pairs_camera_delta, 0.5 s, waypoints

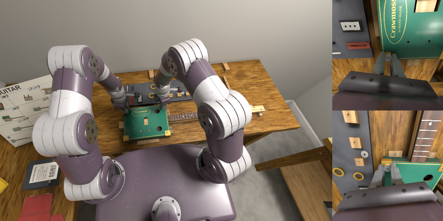R -17 -30 835, 0 48 88, 35 82 -45, 21. L -230 -5 821, 0 48 88, -9 87 -48, 20. Base. Camera 788, 0 -48 -88

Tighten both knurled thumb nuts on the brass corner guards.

R: position x=+0 y=+0 z=+0 rotation rx=+0.4 ry=+33.3 rz=+61.3 grip=-21 | L: position x=+0 y=+0 z=+0 rotation rx=-0.1 ry=+33.6 rz=+61.0 grip=-20 | base forward=+0 left=+0 turn_left=+0.0
